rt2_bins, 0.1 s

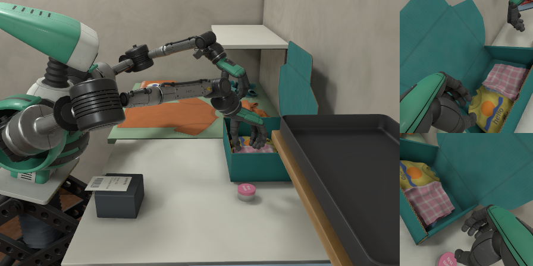R 648 -34 955, 4 1 -100, 86 52 4, 34, tips 15 23 125, 21 71 125, 4 72 125, -13 72 122, -28 74 110. L 623 250 1012, 9 1 -100, -91 42 -8, 20, tips 15 -29 124, 21 -64 125, 4 -64 125, -13 -65 121, -28 -67 109. Base. Camera 566 -1029 1418, -5 92 -40, 100 5 0

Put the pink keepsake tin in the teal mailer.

0 129 126 125 128 130 128 85 128 124 128 128 132 128 128 132 128 128 133 128 128 135 127 128 128 128 128 128 128 201 128 128 128 128 128 128 128 128 128 128 128 128 128 128 128 128 128 128
